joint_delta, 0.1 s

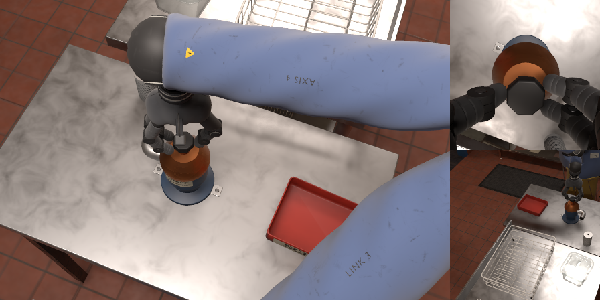R joints -17 132 30 133 -66 32 84, 527 -364 1064, 0 -1 -100, 29 96 -1, 37, tips 0 -31 177, 15 29 178, -15 29 178. Torso joints 574. Camera 87 -288 1918, 42 -16 -90, -31 -95 2

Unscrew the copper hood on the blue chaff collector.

R500500500500500500501484t500498500i500495500m500495500
